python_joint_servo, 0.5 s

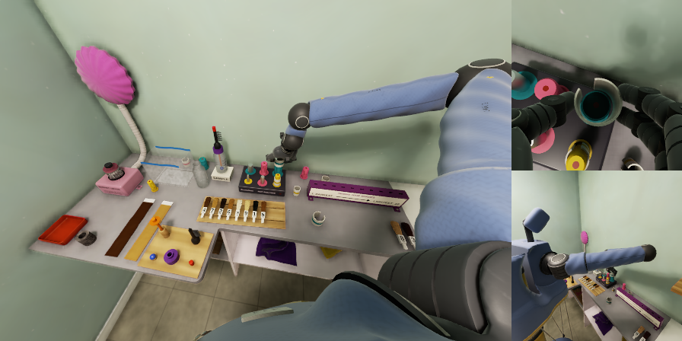R joints 105 59 -118 125 -65 -35 -108, 740 -375 170, 54 -13 -83, -20 -98 2, 44, tips 0 -34 176, 15 33 178, -15 33 178. Torso joints 816. Head -19 44. Camera 133 -35 756, 68 -23 -70, -33 -95 0
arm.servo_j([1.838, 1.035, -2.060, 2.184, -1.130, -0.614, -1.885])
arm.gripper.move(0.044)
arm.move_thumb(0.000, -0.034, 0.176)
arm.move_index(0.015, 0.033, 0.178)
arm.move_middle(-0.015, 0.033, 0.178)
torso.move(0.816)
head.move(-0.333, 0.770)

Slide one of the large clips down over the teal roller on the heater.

arm.servo_j([1.775, 1.032, -2.068, 2.161, -1.070, -0.663, -1.923])
arm.gripper.move(0.029)
arm.move_thumb(0.000, -0.014, 0.171)
arm.move_index(0.015, 0.018, 0.174)
arm.move_middle(-0.015, 0.018, 0.174)
